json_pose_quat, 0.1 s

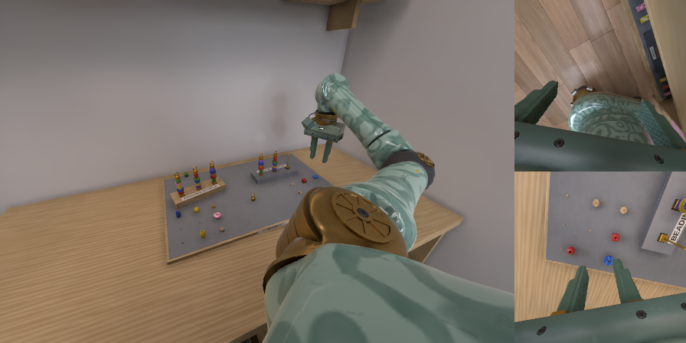R 108 -716 978, 0 -1 -100, 92 -39 0, 34. L 384 147 582, 0 0 -100, 0 -100 0, 110. Base. Head -74 32. Camera 139 -86 1286, 24 -82 -53, -96 -28 0
{"right": {"position": [0.108, -0.716, 0.978], "rotation": [0.004, 0.835, 0.551, -0.003], "gripper": 0.034}, "left": {"position": [0.384, 0.147, 0.582], "rotation": [0.000, 1.000, 0.000, 0.000], "gripper": 0.110}, "base": [0.000, 0.000, 0.000], "head": [-1.283, 0.553]}

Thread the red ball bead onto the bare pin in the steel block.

{"right": {"position": [0.075, -0.699, 0.968], "rotation": [0.004, 0.794, 0.608, -0.002]}, "head": [-1.281, 0.554]}
